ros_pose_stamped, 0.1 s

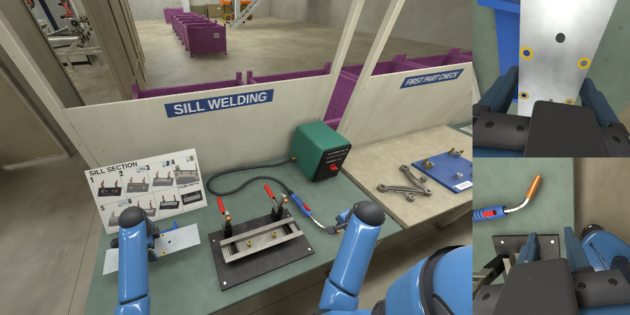R 380 -487 198, 20 -19 -96, -96 -24 -15, 38. L 493 252 132, 4 1 -100, -99 -14 -4, 92. Base. Camera 113 -16 887, 74 -14 -66, -18 -98 0
right_pose: {position: {x: 0.3798, y: -0.4872, z: 0.1982}, orientation: {x: 0.776, y: -0.614, z: 0.139, w: 0.011}}
right_gripper: {position: 0.0379}
left_pose: {position: {x: 0.4926, y: 0.2517, z: 0.1320}, orientation: {x: -0.755, y: 0.655, z: -0.013, w: 0.016}}
left_gripper: {position: 0.0918}
base: {forward: 0.0000, left: 0.0000, turn_left: 0.000}

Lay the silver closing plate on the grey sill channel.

right_pose: {position: {x: 0.3796, y: -0.4870, z: 0.1982}, orientation: {x: 0.776, y: -0.614, z: 0.139, w: 0.011}}
left_pose: {position: {x: 0.4674, y: 0.2070, z: 0.1470}, orientation: {x: -0.755, y: 0.654, z: -0.035, w: 0.028}}
left_gripper: {position: 0.0798}
base: {forward: 0.0001, left: 0.0002, turn_left: 0.000}
